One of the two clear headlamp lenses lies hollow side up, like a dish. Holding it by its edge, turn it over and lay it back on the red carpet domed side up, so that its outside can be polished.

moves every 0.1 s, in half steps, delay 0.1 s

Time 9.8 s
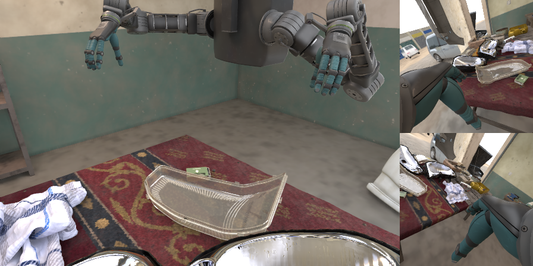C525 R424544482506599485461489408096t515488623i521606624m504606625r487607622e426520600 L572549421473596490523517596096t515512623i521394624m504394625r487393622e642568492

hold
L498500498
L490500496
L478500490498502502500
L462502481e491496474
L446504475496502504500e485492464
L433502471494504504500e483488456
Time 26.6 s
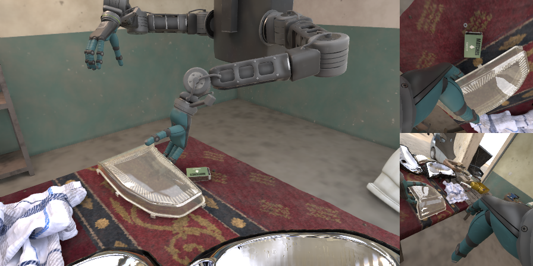C525 R424544482506599485461489408096t515488623i521606624m504606625r487607622e426520600 L467589410428533439483406470088t515504625i521398625m504403625r488402622e583533440

Li500504501
L502500500i500504501
L510498506i500504500
L518498516
L529496527
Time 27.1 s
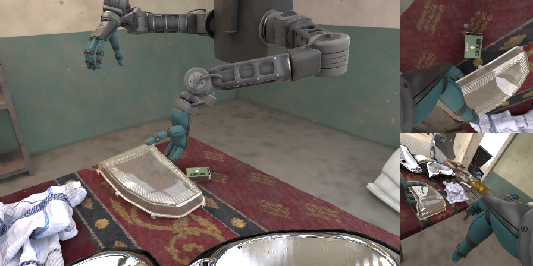C525 R424544482506599485461489408096t515488623i521606624m504606625r487607622e426520600 L469589411428532439483406470086t515504625i521403625m504403625r488402622e585533440

L537492533
L539478533i500499500
L535460529
L530440519498500502500
L526428513
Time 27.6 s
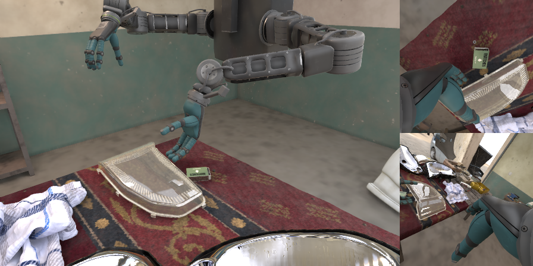C525 R424544482506599485461489408096t515488623i521606624m504606625r487607622e426520600 L478583419427532439484406470086t515504625i521403625m504403625r488402622e596530441

L520424506498500504500
L514430502498500504500
L508446500498500502500e510482502
L504462498e504484500
L500480498
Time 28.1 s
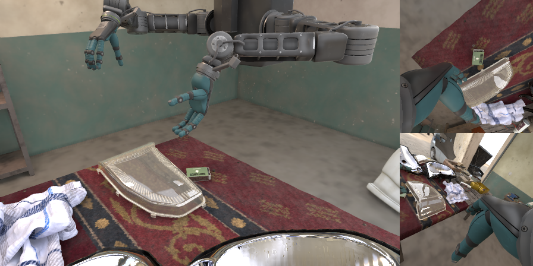C525 R424544482506599485461489408096t515488623i521606624m504606625r487607622e426520600 L482566420427529438486405472086t515504625i521403625m504403625r488402622e601525442

L500494500
hold
hold
hold
hold
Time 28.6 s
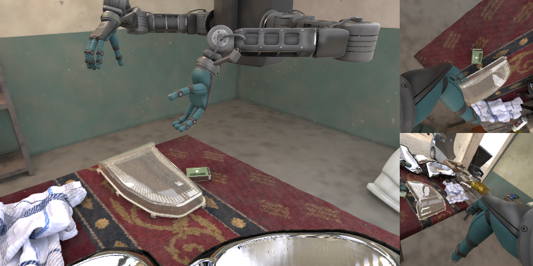C525 R424544482506599485461489408096t515488623i521606624m504606625r487607622e426520600 L482564420427529438486405472086t515504625i521403625m504403625r488402622e601525442

hold
hold
hold
hold
hold
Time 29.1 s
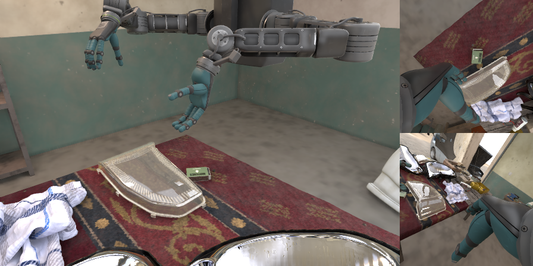C525 R424544482506599485461489408096t515488623i521606624m504606625r487607622e426520600 L482564420427529438486405472086t515504625i521403625m504403625r488402622e601525442

done
